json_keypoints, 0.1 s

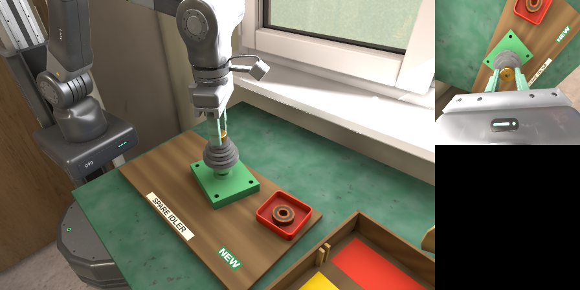R 648 60 147, 0 0 -100, 43 -90 0, 32. Camera 983 -280 482, -57 56 -60, 75 66 -9
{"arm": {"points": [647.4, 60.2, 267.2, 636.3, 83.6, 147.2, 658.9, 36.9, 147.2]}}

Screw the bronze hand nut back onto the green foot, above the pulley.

{"arm": {"points": [647.5, 59.7, 265.5, 638.3, 80.8, 145.5, 656.9, 38.6, 145.5]}}
